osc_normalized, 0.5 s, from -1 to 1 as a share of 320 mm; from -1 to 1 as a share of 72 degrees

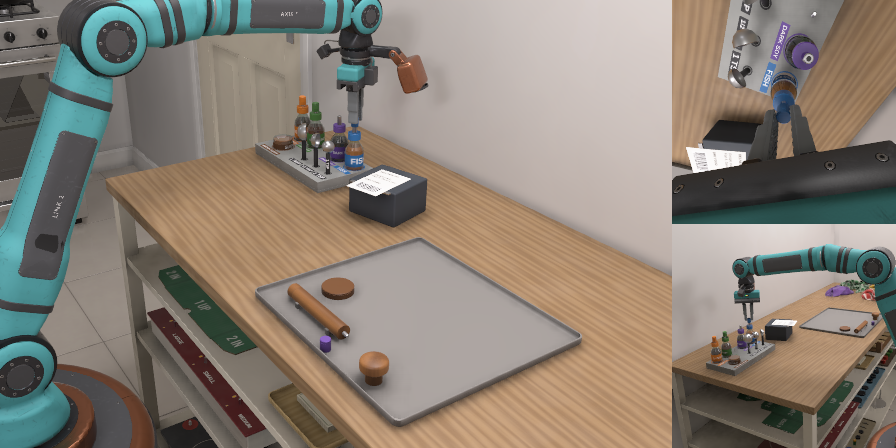R 813 280 149, 0 0 -100, 64 77 0, 16. Base. Camera 275 -1255 680, 28 86 -44, 95 -30 0

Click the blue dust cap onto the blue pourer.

[-0.002, -0.002, -0.033, 0.000, 0.000, 0.000, 0.86, 0.000, 0.000, 0.000]
